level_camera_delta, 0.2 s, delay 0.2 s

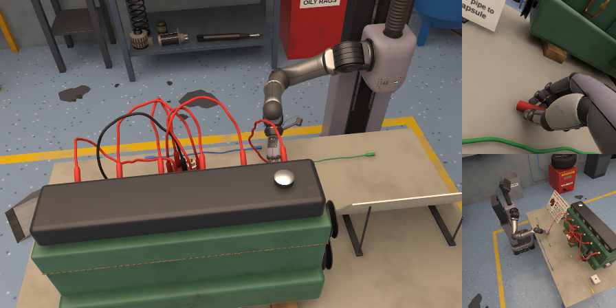R 136 1080 961, 28 93 -22, -32 -13 -94, 8, tips 14 35 105, 18 55 107, 2 54 106, -9 32 49. Base. Camera 1102, -3 72 69, 100 4 0

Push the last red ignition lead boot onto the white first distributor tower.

R502483499499499502492t498515493i499490497m501489495r500500500 B500500500
